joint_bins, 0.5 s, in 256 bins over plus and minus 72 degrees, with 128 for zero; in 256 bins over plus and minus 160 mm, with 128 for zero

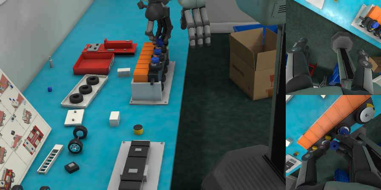R joints 120 22 -113 117 -68 19 -30, 446 -70 185, 1 0 -100, -83 -55 -1, 23, tips 0 -18 145, 23 15 146, 0 23 147, -23 14 146. L joints -27 137 50 124 -74 39 -109, 420 243 318, 0 0 -100, 0 -100 0, 126, tips 0 76 145, 23 -74 147, 0 -74 147, -23 -74 147. Torso joints 688. Base. Camera 826 1428 808, -17 -86 -49, -97 24 -7

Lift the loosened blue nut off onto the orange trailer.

122 120 131 118 125 127 175 15 128 130 127 128 127 128 128 127 128 128 127 128 128 128 128 128 128 128 128 255 128 128 128 128 128 128 128 128 128 128 128 128 128 128 128 128
